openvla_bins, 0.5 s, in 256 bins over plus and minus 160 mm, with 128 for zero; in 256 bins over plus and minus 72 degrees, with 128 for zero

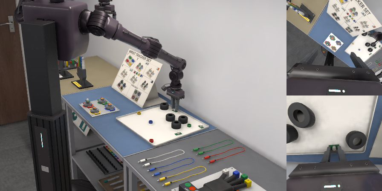R 193 73 2281, 0 92 39, -61 -31 73, 22. L -227 -419 2232, 0 92 38, 91 16 -38, 110. Base. Camera 971, 0 -92 -38

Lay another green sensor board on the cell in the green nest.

128 131 129 128 128 128 0 128 128 128 128 128 128 255 128 128 128
